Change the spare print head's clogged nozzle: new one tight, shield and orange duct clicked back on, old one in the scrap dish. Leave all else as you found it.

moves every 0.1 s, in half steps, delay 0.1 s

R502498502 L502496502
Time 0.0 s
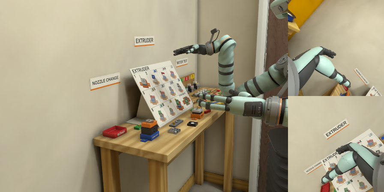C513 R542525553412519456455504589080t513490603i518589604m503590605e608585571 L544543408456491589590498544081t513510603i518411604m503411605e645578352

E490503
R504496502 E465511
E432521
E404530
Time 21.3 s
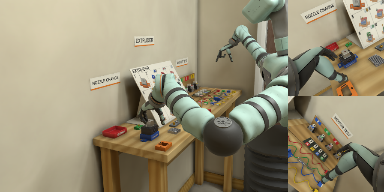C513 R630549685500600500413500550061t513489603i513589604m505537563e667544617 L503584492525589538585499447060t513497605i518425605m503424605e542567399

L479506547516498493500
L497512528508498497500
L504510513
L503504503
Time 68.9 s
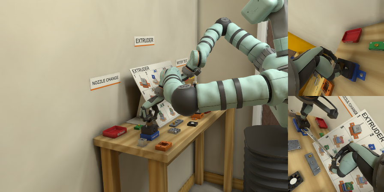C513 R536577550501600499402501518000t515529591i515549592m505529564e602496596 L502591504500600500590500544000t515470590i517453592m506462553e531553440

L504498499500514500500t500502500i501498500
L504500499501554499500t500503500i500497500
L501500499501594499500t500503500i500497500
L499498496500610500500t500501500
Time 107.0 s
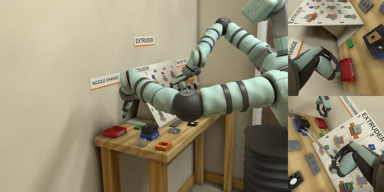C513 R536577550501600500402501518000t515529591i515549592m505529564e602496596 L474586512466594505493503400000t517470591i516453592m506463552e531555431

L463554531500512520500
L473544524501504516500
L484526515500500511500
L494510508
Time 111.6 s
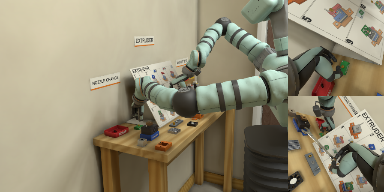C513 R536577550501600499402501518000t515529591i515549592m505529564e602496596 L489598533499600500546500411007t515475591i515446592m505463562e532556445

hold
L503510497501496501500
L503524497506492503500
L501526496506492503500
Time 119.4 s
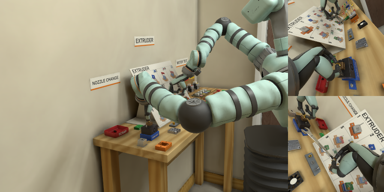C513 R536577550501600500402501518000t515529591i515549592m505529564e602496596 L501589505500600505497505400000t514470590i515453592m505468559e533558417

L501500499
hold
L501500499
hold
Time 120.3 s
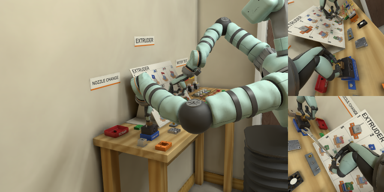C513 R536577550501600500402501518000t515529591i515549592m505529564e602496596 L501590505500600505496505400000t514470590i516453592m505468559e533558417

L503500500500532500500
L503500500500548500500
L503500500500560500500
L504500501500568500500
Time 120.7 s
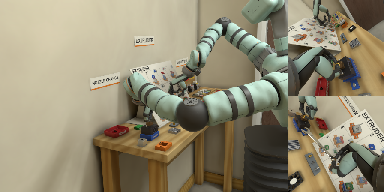C513 R536577550501600500402501518000t515529591i515549592m505529564e602496596 L501590505502600505468505406000t515470590i515453592m505468559e532559422

L504500501500570500500
L504500501500570500500
L504500501500572500500
L504500501501566501500
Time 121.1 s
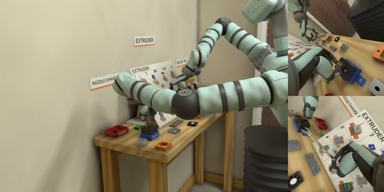C513 R536577550501600500402501518000t515529591i515549592m505529564e602496596 L502590506505600504424506435000t515470590i515453592m505468559e531555438

L504498501500540503500
L503498500499514501500
hold
hold
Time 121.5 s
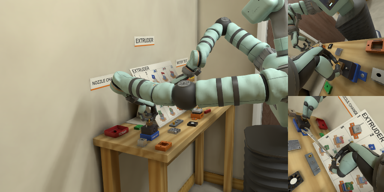C513 R536577550501600500402501518000t515529591i515549592m505529564e602496596 L502590506505600503410505456000t515470590i516453592m505468559e532551450

L504498499497498506500t500493497i501507496m500501501
L506498497496498510500t500498499i500502499
L504498499497496506500t500501500i500499500m500500499
L503498497499486501500t500501500i500498500m500499499
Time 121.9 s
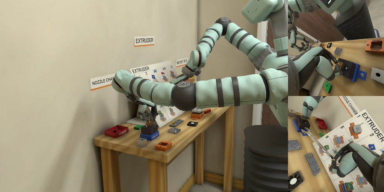C513 R536577550501600500402501518000t515529591i515549592m505529564e602496596 L502590506500600500411501455000t515470590i515453592m505469560e532551448

L503498497499448501500t500502500i500497500
L503498497500408500500t500503500i500497500e493526400
L500498494501390501500
L500496494501384501500
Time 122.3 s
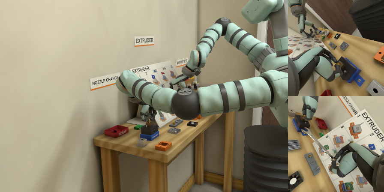C513 R536577550501600499402501518000t515529591i515549592m505529564e602496596 L501590505500600499443499418001t515473590i515450592m505468559e531555435

L501496496503384500500i499499500m500499501
L503496497503386500500m500497502
L503496500503388500500m500497502
L503496500503388500500m500497502
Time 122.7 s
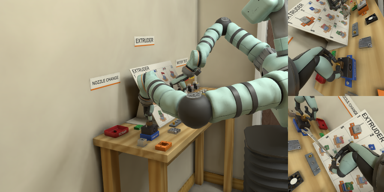C513 R536577550501600500402501518000t515529591i515549592m505529564e602496596 L501590505500600499527499404004t515474590i515448592m505466560e533554415

L504496499501386501500e493480518
L503496497500386500500
L501496499500384500500
L503496500500384500500
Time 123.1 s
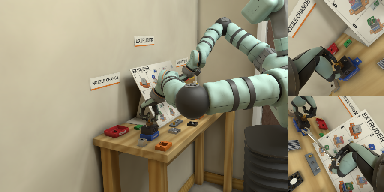C513 R536577550501600500402501518000t515529591i515549592m505529564e602496596 L502590504501600500591499458005t515474590i515448592m505464562e531548418

L503494500499386501500m500499501
L503494500497394503500
L503494500497434503500
hold
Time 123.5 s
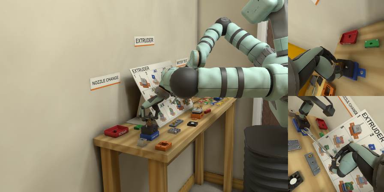C513 R536577550501600500402501518000t515529591i515549592m505529564e602496596 L502590505500600501593500536005t515474590i515448592m505464562e529539436

L503496497500496500500
hold
hold
L501498499499500499500t500498501i501503500
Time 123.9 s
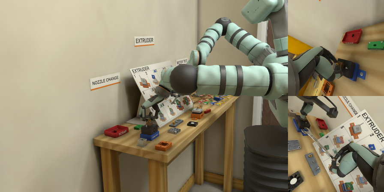C513 R536577550501600500402501518000t515529591i515549592m505529564e602496596 L502590504499600500592500540005t515474590i515448592m505464562e530537439

Lt500496501i501505500
hold
Lt499496500i500505500
Lt500497500i499500500
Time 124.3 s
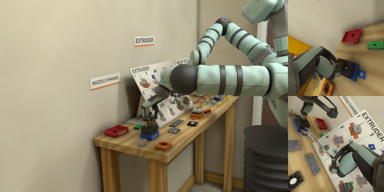C513 R536577550501600500402501518000t515529591i515549592m505529564e602496596 L502590504500600500592500540000t515470591i516452592m505463563e530537440

L501496499500508500500t500500499i500502499
L501498499501550499500t500497498i501505497m500500498
L501498499501592499500t501494496i502509495m500500497
L500498497500610500500t501493496i502509495
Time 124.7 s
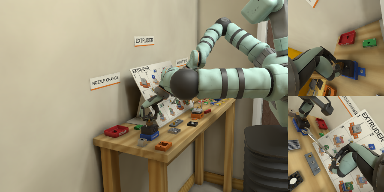C513 R536577550501600499402501518000t515529591i515549592m505529564e602496596 L502590505501600500599499515000t515469590i515452592m505463562e529540435

L501498499501616501500t501492496i502510495m500500497
L501498499503616500500
L503498500501616499500m500500497
L503500500500616500500
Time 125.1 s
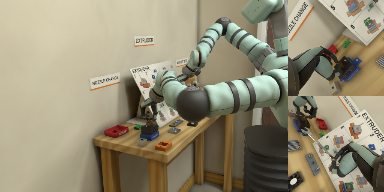C513 R536577550501600500402501518000t515529591i515549592m505529564e602496596 L501590505501600499575498434000t515469590i518452592m505463558e532550417

L501500501501616501500
L501500501503616500500m500500498
L501500501501616499500
L504500501501616499500
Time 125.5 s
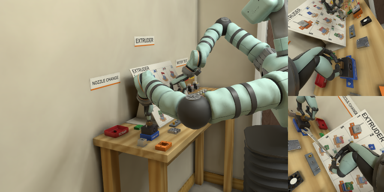C513 R536577550501600500402501518000t515529591i515549592m505529564e602496596 L501590505500600499496499400000t515469590i518452592m505463556e532555417

L504500501501616499500t502493496m500500498
L504500501501616499500
L506500500500608500500
L506498500500566500500i499510494m500499499
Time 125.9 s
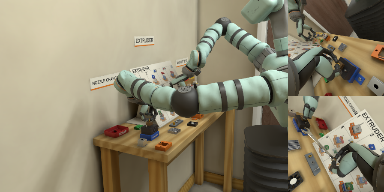C513 R536577550501600500402501518000t515529591i515549592m505529564e602496596 L502590505501600500421501439000t515469590i518453592m505463554e530553438

L504498499500524500500
hold
hold
L501498499499498501500t501494497i501507496
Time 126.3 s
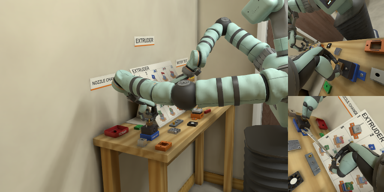C513 R536577550501600500402501518000t515529591i515549592m505529564e602496596 L502590505501600500410501456000t515470590i515453592m505462553e531551448

Lt500498499i500502499
L501498499500496500500t500501500i500499500
L501498499500486500500t500502500
L501500499500446500500t500503500i500498500
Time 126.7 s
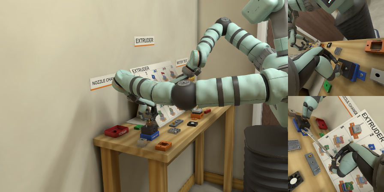C513 R536577550501600499402501518000t515529591i515549592m505529564e602496596 L502590506500600500412500453001t515470590i515452592m505462553e531551447

L501500496500406500500t500503500i500497500
L501496493501388501500t500503500
L501494496501384501500t500501500i500497500m500500501
L503496497501384501500t500499501m500501502
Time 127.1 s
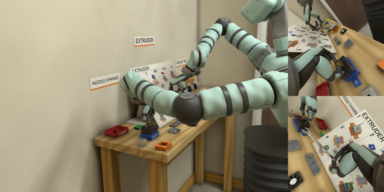C513 R536577550501600500402501518000t515529591i515549592m505529564e602496596 L501590505500600499463499407005t515474590i515449592m505462553e531556428

L503498497501384501500m500501504
L503496497503386500500t500499500m500500505
L503496500503386500500m500500505
L503496500500384500500m500500505
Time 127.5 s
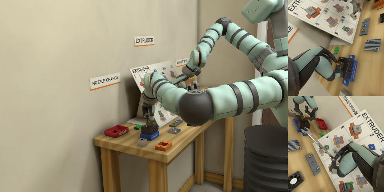C513 R536577550501600500402501518000t515529591i515549592m505529564e602496596 L502591504501600499548499413005t515473590i515448592m505463558e533551414

L501496499500384500500t499501500
L503496500501384501500
L504496499500384503500m500500501
L503494500499384501500m500500501
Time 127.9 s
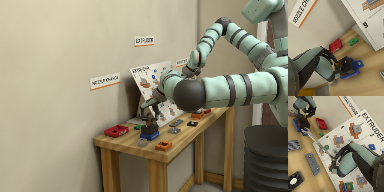C513 R536577550501600500402501518000t515529591i515549592m505529564e602496596 L502591504501600501598499482005t515473590i515448592m505463561e530545422

L503494500497392500500
L504494499496432501500
hold
L501496499500496500500
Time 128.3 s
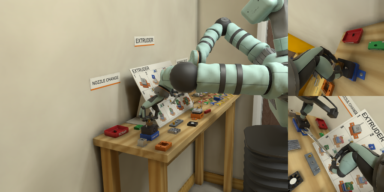C513 R536577550501600499402501518000t515529591i515549592m505529564e602496596 L502590505500600500590500544005t514474590i515448592m505463562e530535440

hold
Lt500498500i500504499
L503496497t500495500i500506499
hold
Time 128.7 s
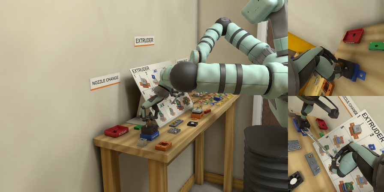C513 R536577550501600500402501518000t515529591i515549592m505529564e602496596 L502590504500600500590500544004t514473590i515449592m505463562e530535441

Li500505500
Lt500502500i500501500
Lt501499499i501503498m500500499
L501498499500508500500t501498498i501504497m500500498
L501500499500550500500t501497499i501505498m500500497
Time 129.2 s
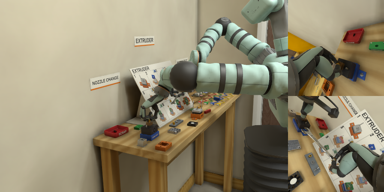C513 R536577550501600500402501518000t515529591i515549592m505529564e602496596 L502590504500600500590500544000t515470590i515452592m505463562e530535441

L501500499500594500500t500497499
L501498499501612499500m500500498
L501500499501618499500t500496498i501506497m500500498
L503500500501618501500t500495498m500500498
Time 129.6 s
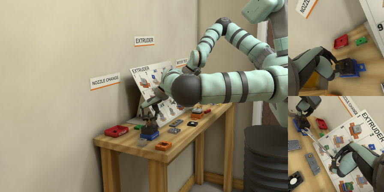C513 R536577550501600499402501518000t515529591i515549592m505529564e602496596 L502590504501600500599499487000t515470590i516453592m505463559e530544426

L503500500501618501500i501507497m500500498
L503500500501618501500t501494498i501507496m500500498
L503500500503618500500t501494497i501508495m500500498
L501500499501618499500
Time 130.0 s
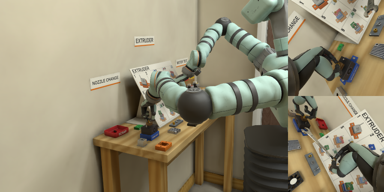C513 R536577550501600500402501518000t515529591i515549592m505529564e602496596 L501590505500600499551499414000t514470590i515452592m505463557e533551414

L503500500501618499500t501493497i502510495m500500498
L503500500501618499500
L504498501503618500500
L504500501503618500500m500499498
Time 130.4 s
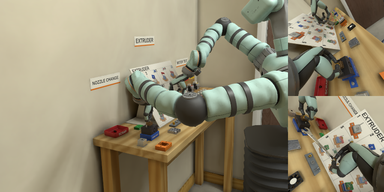C513 R536577550501600500402501518000t515529591i515549592m505529564e602496596 L501590505501600499455500411000t514469590i515452592m505463554e531554430

L506500500500610500500
L504498499499568501500
hold
L503498497500504500500
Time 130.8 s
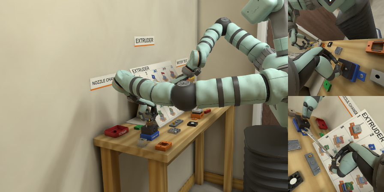C513 R536577550501600499402501518000t515529591i515549592m505529564e602496596 L502590505500600500411500454000t515470590i515453592m505462553e531551446

hold
hold
Lt501494497i501507496
L503500497500498500500t500498499i500502499
L503500497500496500500t500501500i500499500
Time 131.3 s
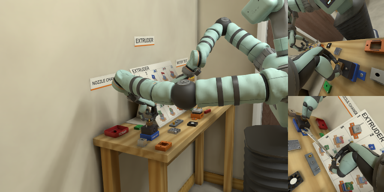C513 R536577550501600500402501518000t515529591i515549592m505529564e602496596 L502590505500600500410500456000t515470590i515453592m505462553e531550448

L501500499500486500500t500502500
L501500499500446500500t500502500i500497500
L501498496499404501500t500503500i500497500
L500496494501388501500t500503500
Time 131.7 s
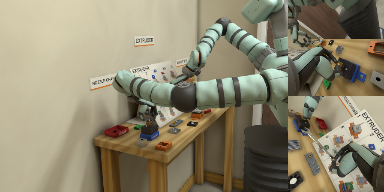C513 R536577550501600499402501518000t515529591i515549592m505529564e602496596 L502591506500600499421500439002t514472590i515452592m505462553e531552441

L500496494501384501500i499498500
L501496496501384501500t500500501i499498500m500501504
L503496497503384500500m500501505
L504496499503386500500t500499500m500500505
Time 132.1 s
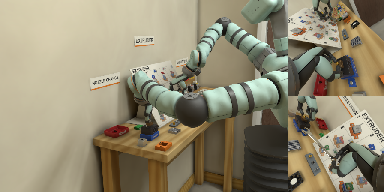C513 R536577550501600500402501518000t515529591i515549592m505529564e602496596 L501591504500600498507498400006t514474590i515448592m505463555e532552415

L504496499501386501500m500500505
L501496499501384501500m500500504
L503496500501384501500m500501503
L503496500500384500500m500500502
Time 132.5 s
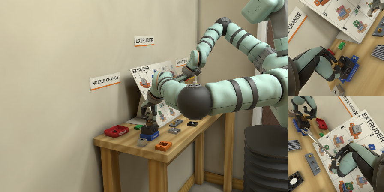C513 R536577550501600500402501518000t515529591i515549592m505529564e602496596 L502591504501600499575499433005t514473590i515447592m505463560e532547415

L503496500500384500500
L503496500499384501500
L503494500497392503500m500500501
L504494499497432503500
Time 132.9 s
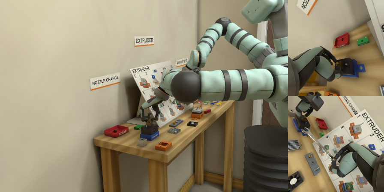C513 R536577550501600500402501518000t515529591i515549592m505529564e602496596 L502591504501600501599499515005t514473590i515447592m505464562e529539432

L503494497
L501496496499496499500
hold
hold
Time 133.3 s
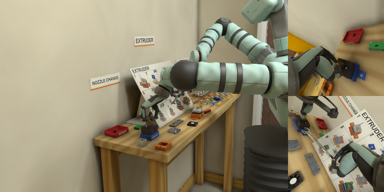C513 R536577550501600500402501518000t515529591i515549592m505529564e602496596 L502590504500600500590500544005t514473590i515447592m505464562e530534441

L503496500t500498500i500503499
L504496501t500496500i501506499
hold
Lt500497500i500505500
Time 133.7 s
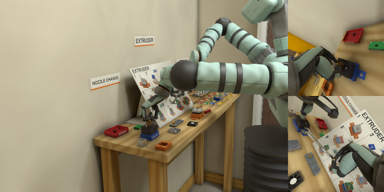C513 R536577550501600499402501518000t515529591i515549592m505529564e602496596 L502590504500600500590500544002t514472590i515450592m505464562e530534441

L501498499t500497500i500499500
L501498499500508500500t500500501
L501498499500550500500t501499499i501504498
L501500499500594500500t501499498i501506498m500500498
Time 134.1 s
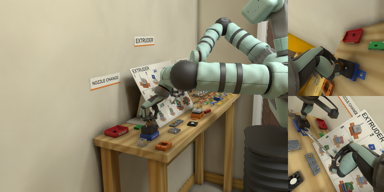C513 R536577550501600500402501518000t515529591i515549592m505529564e602496596 L502590505500600500591500542000t514469591i515451592m505464562e530535440

L500498497501612499500t501498498m500500497
L500498497501616499500
L501498499501618501500t500496498i501505498m500500497e513534422
L503498500501618501500t500495498
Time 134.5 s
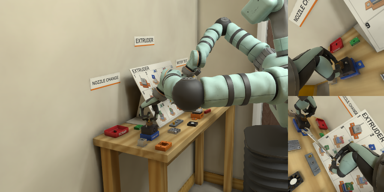C513 R535577550501600500402501518000t515529591i515549592m505529564e602496596 L502590505501600499589498455000t515470590i516452592m505464560e531547418

L503500500501618501500i501506497m500500497
L501500499501618499500t501494497i501507496
L500498500501618499500t501493497i501508496m500500498
L501498501503616500500m500500498
